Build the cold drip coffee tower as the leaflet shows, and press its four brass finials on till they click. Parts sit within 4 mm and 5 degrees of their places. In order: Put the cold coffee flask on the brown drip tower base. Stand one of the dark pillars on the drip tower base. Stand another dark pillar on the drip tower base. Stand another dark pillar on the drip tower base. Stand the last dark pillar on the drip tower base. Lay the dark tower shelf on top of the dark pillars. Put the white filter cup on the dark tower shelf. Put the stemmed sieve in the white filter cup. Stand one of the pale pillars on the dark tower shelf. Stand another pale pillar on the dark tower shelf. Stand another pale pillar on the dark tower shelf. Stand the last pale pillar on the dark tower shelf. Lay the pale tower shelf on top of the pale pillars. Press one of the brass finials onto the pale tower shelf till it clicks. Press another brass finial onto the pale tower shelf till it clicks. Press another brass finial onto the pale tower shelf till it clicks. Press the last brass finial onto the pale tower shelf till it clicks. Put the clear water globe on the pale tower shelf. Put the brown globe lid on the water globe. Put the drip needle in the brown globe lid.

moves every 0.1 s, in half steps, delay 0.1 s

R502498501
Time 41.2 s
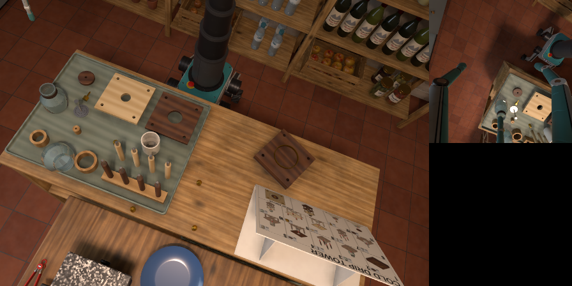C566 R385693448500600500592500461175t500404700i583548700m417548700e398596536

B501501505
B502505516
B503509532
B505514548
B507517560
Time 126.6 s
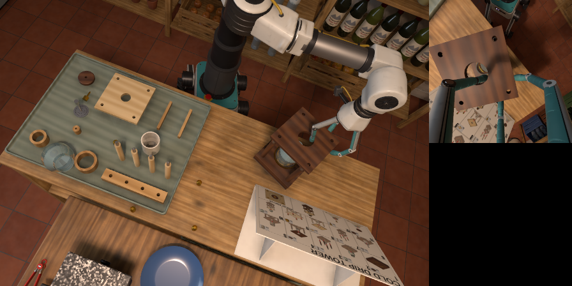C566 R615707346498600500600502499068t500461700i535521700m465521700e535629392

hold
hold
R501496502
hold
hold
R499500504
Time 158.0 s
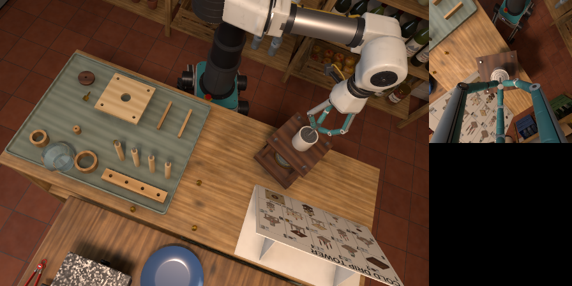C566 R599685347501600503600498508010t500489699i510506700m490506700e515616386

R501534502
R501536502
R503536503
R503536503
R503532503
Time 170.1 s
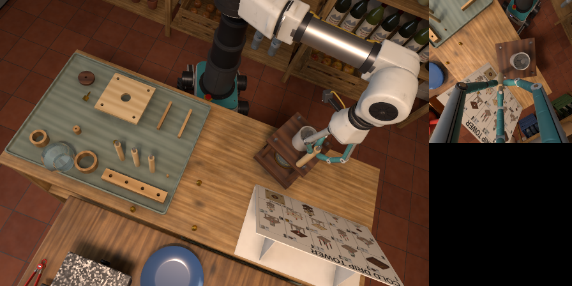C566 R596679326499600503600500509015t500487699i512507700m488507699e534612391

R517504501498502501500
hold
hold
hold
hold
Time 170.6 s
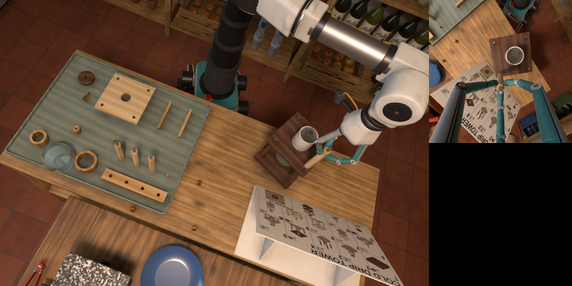C566 R599680325499600502600501508015t500487699i512507700m488507699e537613392

hold
hold
R497498505
R495498505
hold
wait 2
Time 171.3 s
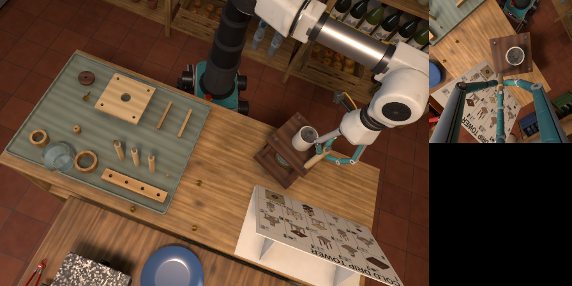C566 R598680325499600502600501508015t500487699i512507700m488507699e536613392

R502498506
hold
R502500506
R500504506
R500508506
R500510506
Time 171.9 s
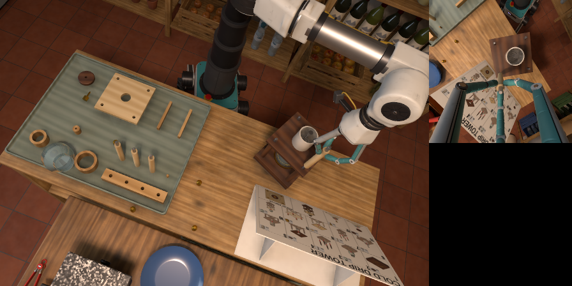C566 R599681326499600502600501508015t500487699i512507700m488507699e535613391

R499510504
R501510504
R501512504
R501518504
R501520504
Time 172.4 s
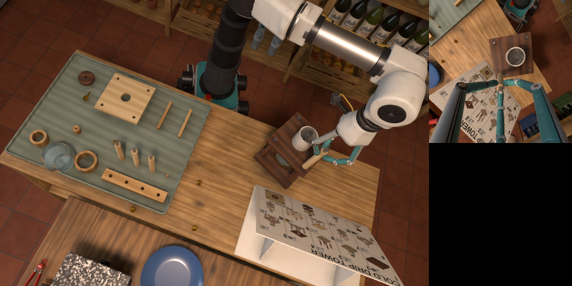C566 R599684326499600502600501508015t500487699i512507700m488507699e535615391

R501520502
R499514502
R499508504
hold
hold
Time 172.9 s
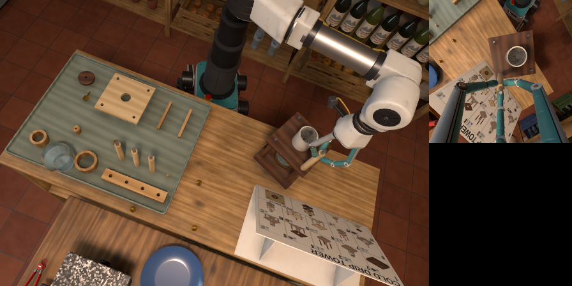C566 R598687326499600502600501508014t500487699i512507700m488507699e534616391

hold
Rt500500501i499500500m500500501
R501498504t500500501i499500500m500500501
Rt500500499i501500500m500500499
Rt500499499i501500500m500500499
Rt500498499i502501500m499501499
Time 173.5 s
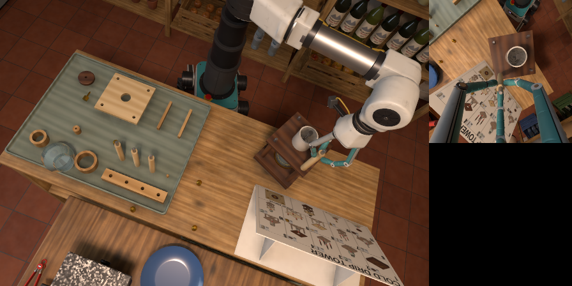C566 R599687326499600502600501508018t500485699i513508700m487508699e534617391

Rt500498500i502501500m498501500
Rt500495500i505503500m495503500
Rt500494500i506503499m495503500
Rt500495500
Ri502501500m498501500
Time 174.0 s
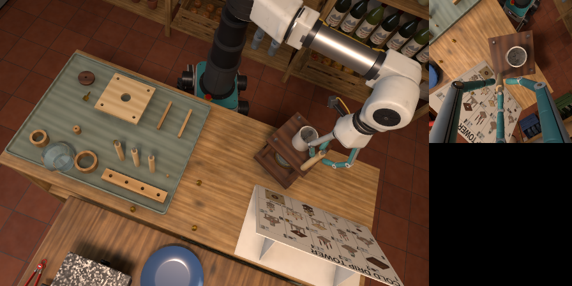C566 R599687326499600502600501508031t500478699i519511699m481511699e534616391

R501494502t500498500i501501500m498501500
R501478504
R501458504
R501436504
R497424503
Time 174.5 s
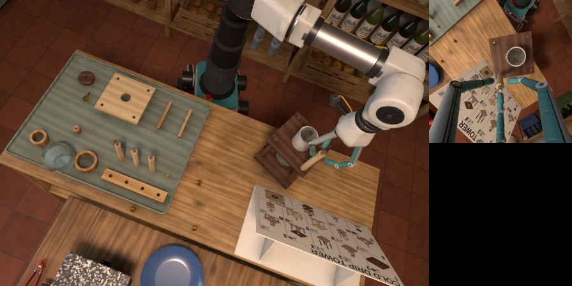C566 R599682326499600502600501508035t500476699i520512699m479512699e535614391

R472436504500498500500
R443460506e426476480
R406492506500496500500e376498467
R381518507500494500500e355512466
R367534507502492499500e349526474
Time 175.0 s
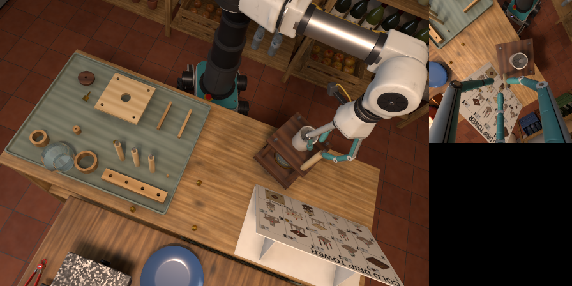C566 R587675326499600502600501510035t500476699i520512699m479512699e519610387

R363542508502492499500e352530484
R363544508502492499500e359528494
R365544509500492500500
R367544509500492500500
R367544509500492500500
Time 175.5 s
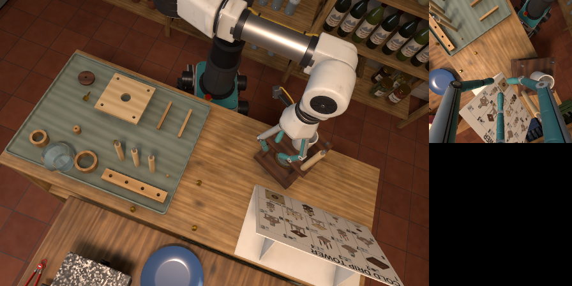C566 R560684327500600501599500515035t500476699i520512699m479512699e490616386

R367544507500492500500
R367544507500492500500e389526527
R365544507500492500500e391518533
R365544507500494500500
R365544507500494500500
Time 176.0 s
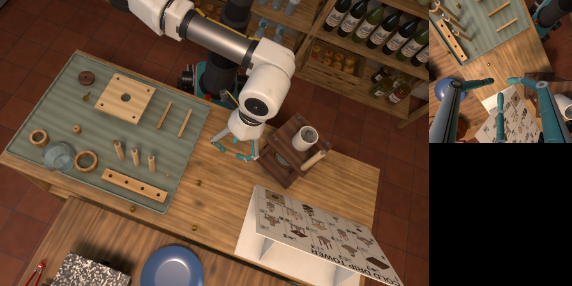C566 R533693328500600501598500521035t500476699i520512699m479512699e466621392

R365544507500492500500
R367544507500492500500
R367544509500492500500
R367542507498492501500e423514549
R367544507498492501500
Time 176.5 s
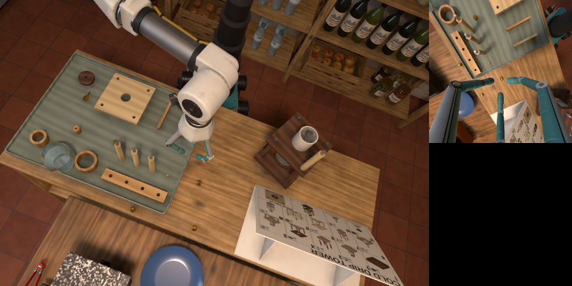C566 R506702330501600501597499526035t500476699i520512699m479512699e449625402

R371540506
R379542507500494500500
R409544507
R439546505501496502500
R470534504
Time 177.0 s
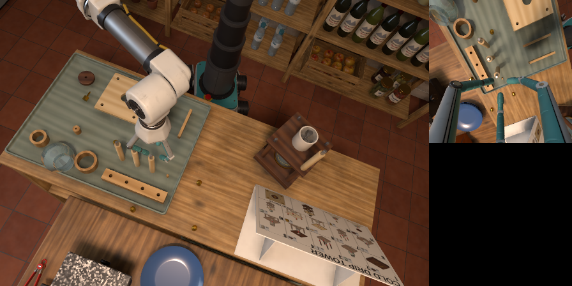C566 R483711330501600501596499529035t500476699i520512699m479512699e438628410

hold
hold
R501498502498500501500
hold
hold
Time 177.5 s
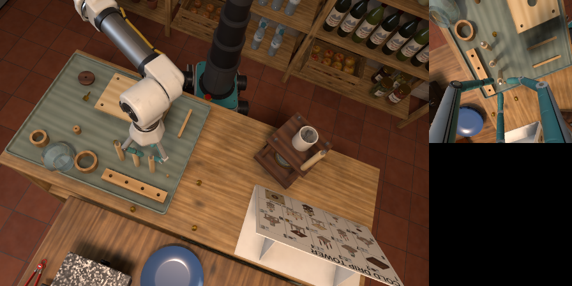C566 R482714331500600501595500530035t500476699i520512699m479512699e438629411

R502512501
R504528499
R504546499
R504556499e511520495
R502558501
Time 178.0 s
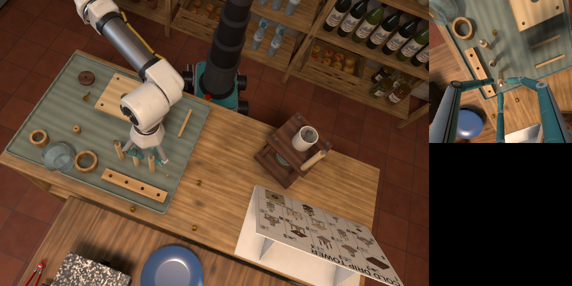C566 R482720330500600501595500530035t500476699i520512699m479512699e439632410

R503550503
R503534503
hold
R502504501
hold
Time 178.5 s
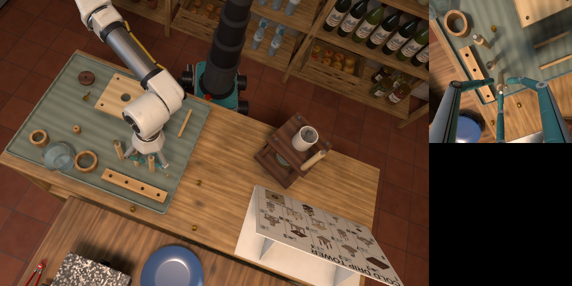C566 R482727330500600500595500530035t500476699i520512699m479512699e440634410

hold
hold
hold
hold
R502496501
R504496501
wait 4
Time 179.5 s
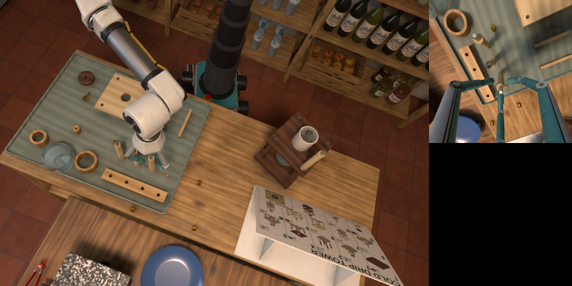C566 R482727330500600500595500530035t500476699i520512699m479512699e440635410

Rt500510500i491495500m509495500
hold
Rt500508500
hold
Rt500503500i497498500m503498500
Rt500503500i496497500m504498500
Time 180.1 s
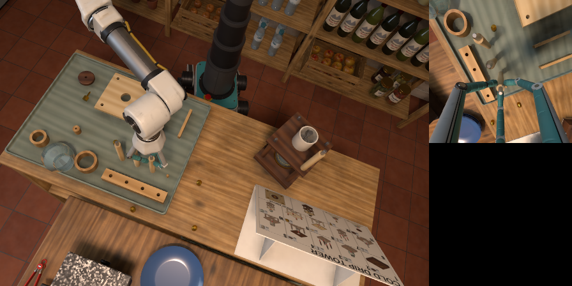C566 R482727330500600500595500530016t500486700i513508700m487507700e440634409

Rt500504500i495496500m505497500
Rt500505499i494496499m506496499
Ri494496498m507496498
Rt500506498i493496497m507496497
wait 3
R501486504
R501474504
R501464502
R502458501
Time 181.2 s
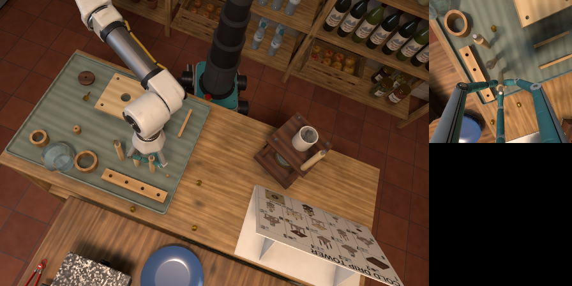C566 R482726330500600500595500530015t500487700i512507700m488507700e440634410

R502456501
R502454501
R503450503
R503450503
R502462501
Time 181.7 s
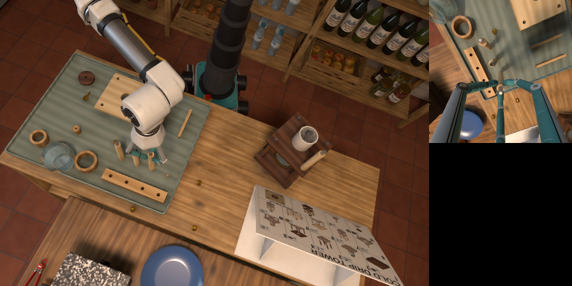C566 R482718330500600500595500530015t500487700i512507700m488507700e439631410

hold
hold
hold
R503496503
hold
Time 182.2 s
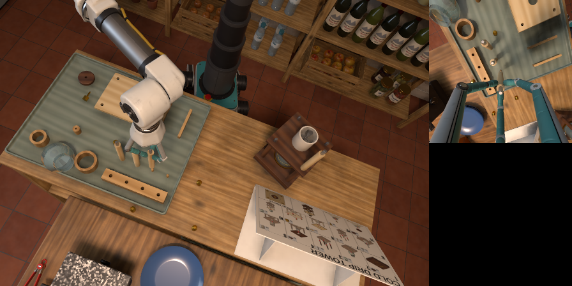C566 R482714330500600500595500530015t500487700i512507700m488507700e438629410

R514492504
R531484508
R562472513e518488482
R591462520500502500500e523484479
R615452525
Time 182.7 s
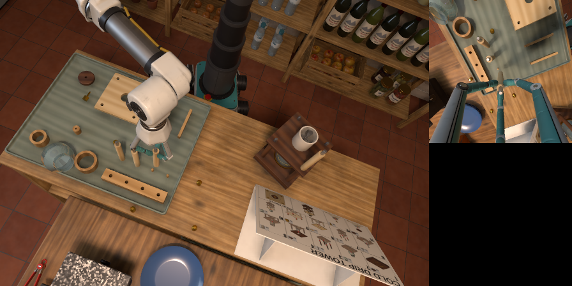C566 R488712331500600500595500530015t500487700i512507700m488507700e439629409

R629448528
R637444529500502500500
R639442529
R642442530500502500500e567480456
R641442528e571478457
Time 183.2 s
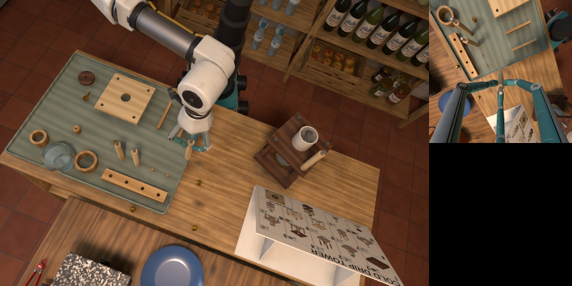C566 R516701336500600500596500528015t500487700i512507700m488507700e450625401

R641442528499502498500e573472458
R642444530
R640442531499504498500
R642442530
R640442531
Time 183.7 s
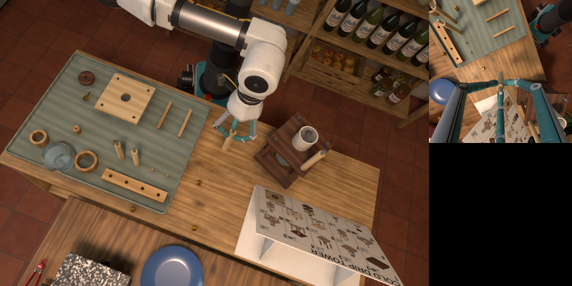C566 R543690341501600500596499527015t500487700i512507700m488507700e467620392

R641442528500502500500
R637444529e604468472
R635446530500502500500
R617460525
R591484522499502498500
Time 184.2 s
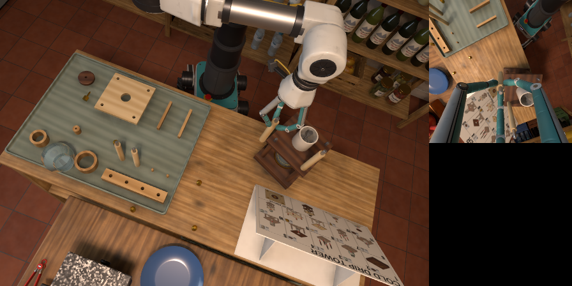C566 R570679346500600500597500525015t500487700i512507700m488507700e488614386

R558502515
R531506508
hold
hold
hold
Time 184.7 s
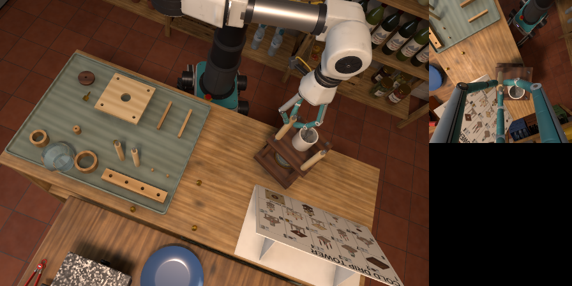C566 R578680347501600500597499525015t500487700i512507700m488507700e493614386

R501502502
R501506502
R501508502
R502510501
R502510501
R502512501
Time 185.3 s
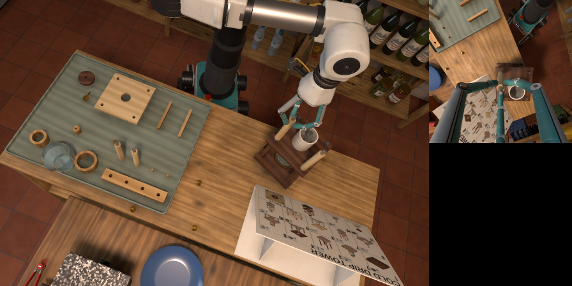C566 R578681347501600500597499525015t500487700i512507700m488507700e493615386

R502516501
R501520502
R501520504
R501518504
R503512503
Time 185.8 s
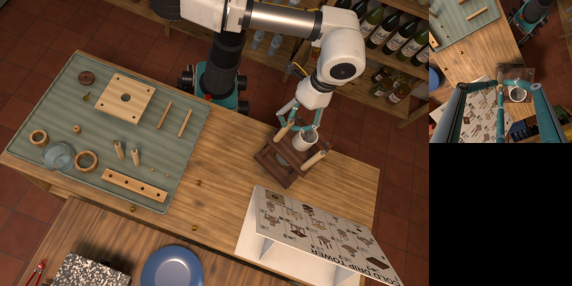C566 R578685347501600500597499525015t500487700i512507700m488507700e493618386

hold
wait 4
Rt500500499i500500499m500500499
R501498502t500500501i500500501m500500501
Rt500499500i501500500m499500500
Rt500499500i501501500m499501500
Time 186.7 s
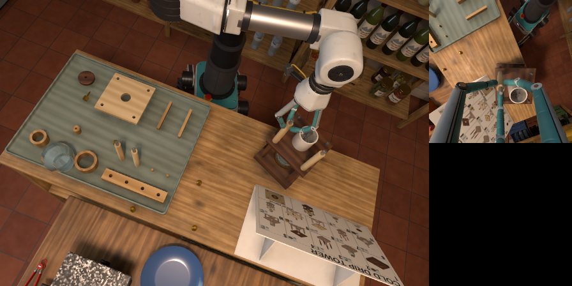C566 R578686347501600500597499525017t500486700i513508700m487508700e493618386

Rt500498499i502501499m498501499
Rt500497500m498501500
Rt500493500i506503500m494503500
Rt500493500i506503500m494503500
Ri504502500
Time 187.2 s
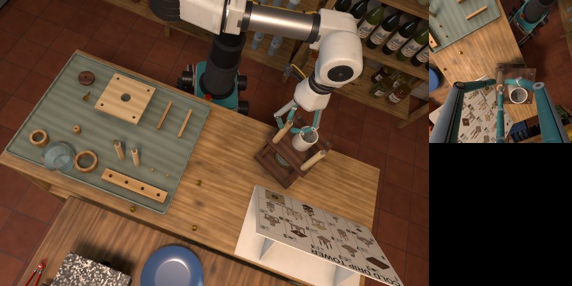C566 R577686347501600500597499525028t500480700i518510700m482510700e493618386

Rm499501499
R503494503i501501500m499501500
R503476503
R503454503
R501432504
R497422503e499454502
